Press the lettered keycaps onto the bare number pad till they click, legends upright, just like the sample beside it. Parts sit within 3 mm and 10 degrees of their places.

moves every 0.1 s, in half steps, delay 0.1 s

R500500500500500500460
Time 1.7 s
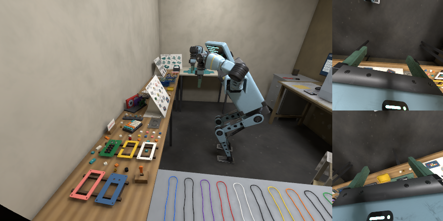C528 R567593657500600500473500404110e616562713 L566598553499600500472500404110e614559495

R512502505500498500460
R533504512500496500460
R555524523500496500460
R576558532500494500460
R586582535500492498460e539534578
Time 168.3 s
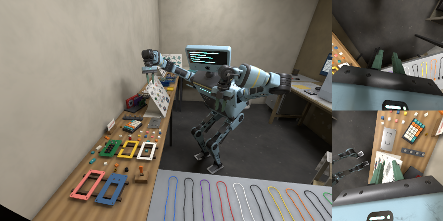C528 R468588526508596472404500472026e500568601 L574600443500600500575500434026e648563442

R538566400486514499500
R533580408486510499500
R525592418488506499500
R520602427490502499500
R516610435492500500500
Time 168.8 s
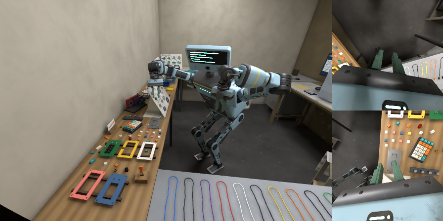C528 R478607499507591460401500484026e499578591 L574600443500600500575500434026e648563442

R513614443494500500500
R511616447
R507616453498500500500
R506598462
R504576472
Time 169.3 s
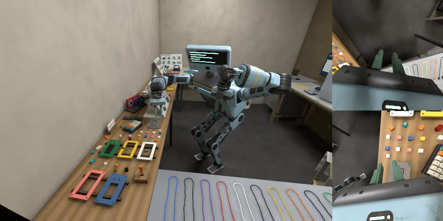C528 R482635484508590456401500484026e499594581 L574600443500600500575500434026e648563442

R503552480
R501534488
R500516494
R500508498
hold
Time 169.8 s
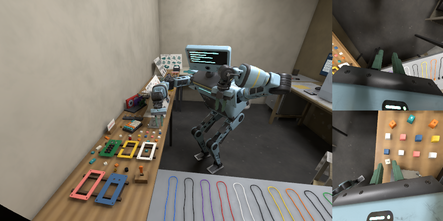C528 R483651478507589456401500484026e502602576 L574600443500600500575500434026e648563442

hold
R500500500498498500500
hold
R500500500500500500500
R500502500
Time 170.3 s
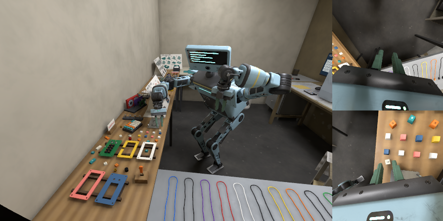C528 R483652478508589455401500483026e502602576 L574600443500600500575500434026e648563442

R502516494500504500500
R503530490500506500500e505510490
R503532488e509508485
R501526490
R502516494
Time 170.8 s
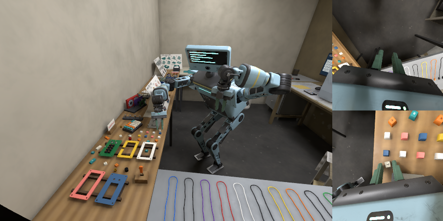C528 R484657476506589455401500486026e503604574 L574600443500600500575500434026e648563442

R502510496
R500504498
hold
hold
R500504498500500500474
hold
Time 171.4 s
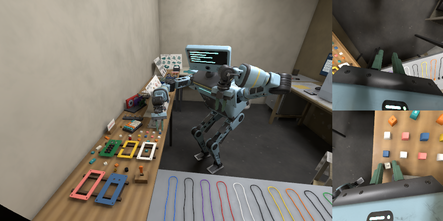C528 R484659475506589455401500486026e504605573 L574600443500600500575500434026e648563442

hold
R500504500
R500496502
R498482508
R498456508
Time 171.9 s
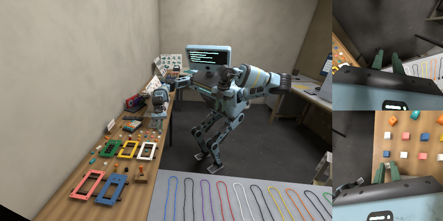C528 R484659475507589455401500486017e504605573 L574600443500600500575500434026e648563442

R498430504
R498416504
R499416510
R493414524500502500500
R490402541
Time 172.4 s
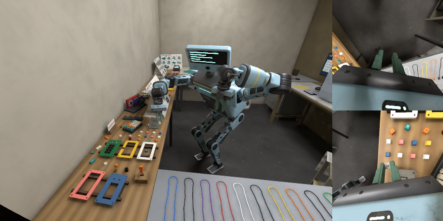C528 R483640477506589455401500486017e503595576 L574600443500600500575500434026e648563442

R485396557502502500500
R482398565502504498500
R478404573500504498500
R475410580500504500500
R473416586502506500500
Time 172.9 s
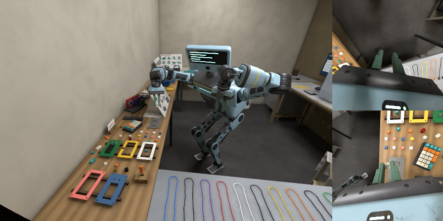C528 R479613493505589455401500489017e498581590 L574600443500600500575500434026e648563442

R471422590502506500500
R467430594502506500500e496466572
R466438598500506498500e496472574
R464446602500506498500
R460454608502506500500
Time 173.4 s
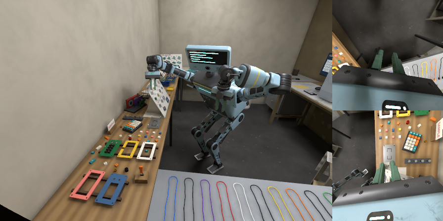C528 R472594516502589455400500494017e496572610 L574600443500600500575500434026e648563442

R458466611502506500500
R458474611500506500500
R456484613500506500500
R455496615502508500500e506508574
R455508615502508500500e508512574
